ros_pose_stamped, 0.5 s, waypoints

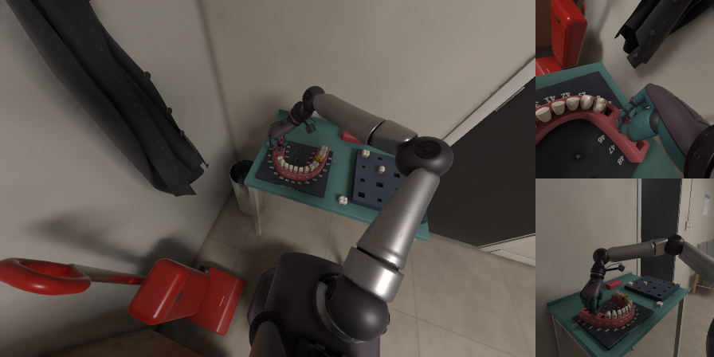R 515 313 862, 0 -1 -100, -44 90 -1, 1, tips 14 34 124, 17 56 125, 6 44 67, -10 40 59, -21 40 54. Base. Camera 10 178 1416, 52 19 -83, 34 -94 0
pose: {position: {x: 0.5155, y: 0.3131, z: 0.8622}, orientation: {x: 0.226, y: -0.974, z: 0.005, w: 0.001}}
gripper: {position: 0.0011}
thumb: {thumb_x: 0.0139, thumb_y: 0.0339, thumb_z: 0.1242}
index: {index_x: 0.0169, index_y: 0.0557, index_z: 0.1255}
middle: {middle_x: 0.0062, middle_y: 0.0442, middle_z: 0.0674}
ring: {ring_x: -0.0096, ring_y: 0.0402, ring_z: 0.0594}
little: {little_x: -0.0211, little_y: 0.0398, little_z: 0.0536}
base: {forward: 0.0000, left: 0.0000, turn_left: 0.000}

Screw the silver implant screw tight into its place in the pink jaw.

pose: {position: {x: 0.5153, y: 0.3118, z: 0.8600}, orientation: {x: -0.348, y: -0.938, z: 0.005, w: 0.002}}
gripper: {position: 0.0000}
thumb: {thumb_x: 0.0173, thumb_y: 0.0496, thumb_z: 0.1192}
index: {index_x: 0.0182, index_y: 0.0407, index_z: 0.1190}
middle: {middle_x: 0.0063, middle_y: 0.0443, middle_z: 0.0628}
ring: {ring_x: -0.0106, ring_y: 0.0419, ring_z: 0.0558}
little: {little_x: -0.0212, little_y: 0.0410, little_z: 0.0512}
base: {forward: 0.0001, left: 0.0000, turn_left: 0.000}
